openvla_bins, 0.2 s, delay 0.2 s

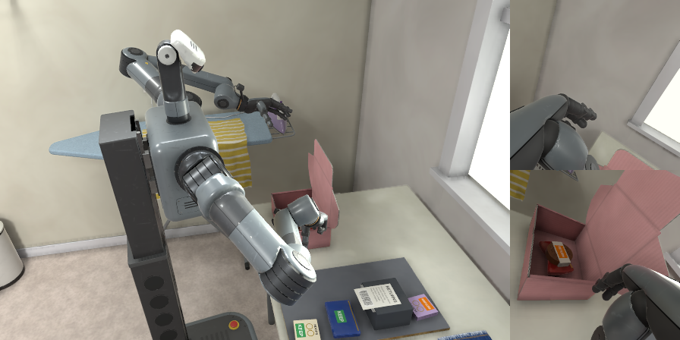R 190 223 1304, 6 84 53, 49 -49 72, 92, tips 17 -8 123, 29 101 125, 6 101 124, -13 40 66. L 92 -196 1469, 71 68 -18, -61 47 -64, 96, tips 17 13 122, 29 -106 123, 6 -107 125, -18 -107 121. Base. Camera 1034, -5 -85 -53

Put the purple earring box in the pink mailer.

157 139 106 128 116 121 245 128 128 128 128 128 128 128 128 128 128 128 128 128 128 128 128 128 128 255 128 128 128 128 128 128 128 128 128 128 128 128 128 128 128
